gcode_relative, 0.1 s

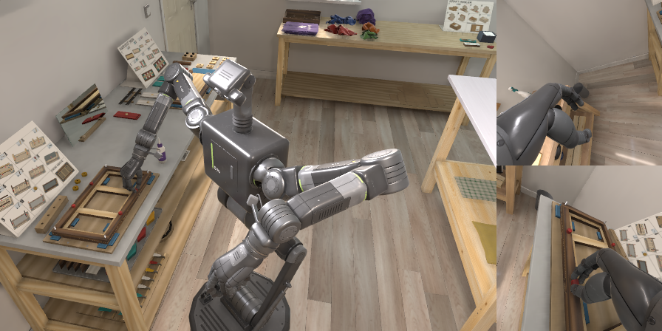R 249 -416 55, 1 2 -100, 98 18 1, 6, tips 15 36 125, 25 57 126, 6 56 125, -11 43 56, -22 42 51. L 330 395 362, 0 0 -100, -95 30 0, 46, tips 15 -16 124, 24 -77 125, 6 -77 125, -10 -40 66, -22 -39 60. Base. Camera 622 812 1119, -50 -61 -62, -78 62 1

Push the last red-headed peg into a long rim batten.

T1 G91 G1 X0.0 Y0.0 Z0.0 A0.0 B0.0 C0.0 S0.0
T2 G91 G1 X0.0 Y0.0 Z0.0 A0.0 B0.0 C0.0 S46.0
